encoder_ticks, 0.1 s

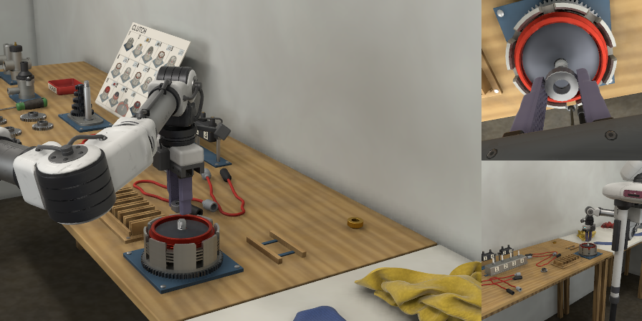R joints 64 92 -79 128 98 -97 -133, 616 2 124, 2 0 -100, 31 -95 1, 33. Torso joints 645. Base. Camera 427 -1250 648, 22 92 -33, 97 -23 1
2771,3092,1153,3504,3158,939,534,33,645,0,0,2048

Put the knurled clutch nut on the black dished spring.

2771,3084,1139,3505,3143,945,534,23,645,0,0,2048
